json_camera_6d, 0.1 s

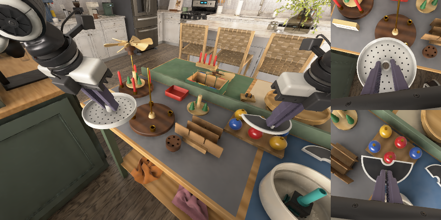R 322 35 409, 6 56 82, 98 12 -16, 5. L -167 -16 409, 12 45 88, 95 20 -23, 24. Base. Head 0 40. Camera 444, 0 -77 -64
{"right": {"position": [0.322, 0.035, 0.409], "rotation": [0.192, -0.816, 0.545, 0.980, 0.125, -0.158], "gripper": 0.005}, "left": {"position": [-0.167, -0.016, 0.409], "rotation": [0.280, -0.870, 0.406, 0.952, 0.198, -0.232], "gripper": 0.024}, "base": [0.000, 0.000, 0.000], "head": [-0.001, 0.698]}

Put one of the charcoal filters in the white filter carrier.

{"right": {"position": [0.323, 0.036, 0.408], "rotation": [0.192, -0.816, 0.545, 0.980, 0.125, -0.157], "gripper": 0.000}, "left": {"position": [-0.166, -0.017, 0.408], "rotation": [0.280, -0.871, 0.404, 0.952, 0.199, -0.232], "gripper": 0.000}, "base": [-0.004, 0.000, -0.100], "head": [-0.004, 0.698]}
